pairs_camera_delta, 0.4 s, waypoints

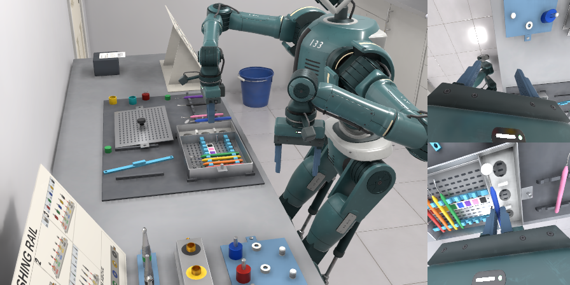R -10 -79 1671, 1 89 46, -18 -45 87, 9. L 196 61 1213, 1 89 46, -98 -7 16, 75. Base. Camera 785, -1 -89 -46

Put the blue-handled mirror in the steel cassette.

R: position x=+15 y=+52 z=-79 rotation rx=-0.3 ry=-0.1 rz=+0.1 grip=-3 | L: position x=+0 y=+0 z=+0 rotation rx=+0.1 ry=+0.0 rz=+0.0 | base forward=+0 left=+0 turn_left=+0.0
